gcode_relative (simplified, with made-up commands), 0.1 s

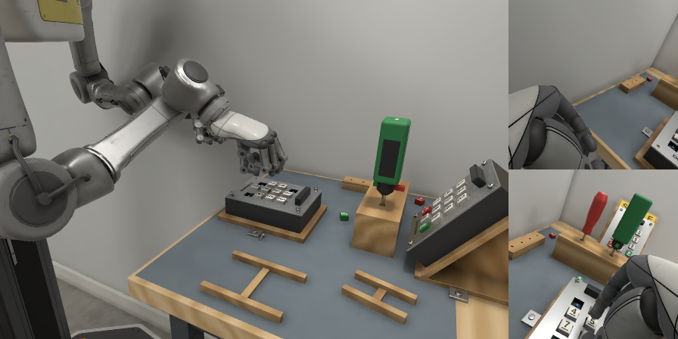R 484 -105 966, 23 9 -97, 81 -57 14, 8, tips 17 33 122, 18 68 124, 7 47 80, -10 44 71. L 395 83 980, 22 -69 -69, -92 -38 9, 3, tips 17 -36 122, 18 -65 124, 7 -47 81, -11 -44 71. Base. Camera 361 -742 1230, 15 92 -36, 99 -16 1

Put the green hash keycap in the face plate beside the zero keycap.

T1 G91 G1 X11.9 Y-5.2 Z3.4 A-1.0 B1.6 C6.4 S8.2
T2 G91 G1 X0.5 Y-0.5 Z-0.2 A0.0 B0.0 C0.0 S3.6
